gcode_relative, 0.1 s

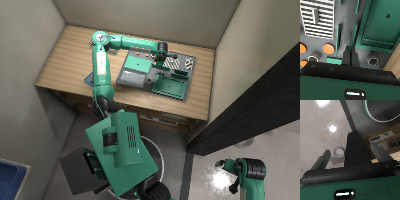R 434 -335 1092, 0 0 -100, -53 85 0, 110. L 548 425 887, 1 0 -100, -75 -67 -1, 2. Base. Camera 111 -166 2014, 19 34 -92, 85 -52 -1

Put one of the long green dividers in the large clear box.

T2 G91 G1 X-0.8 Y0.9 Z0.6 A0.0 B0.0 C0.2 S0.0
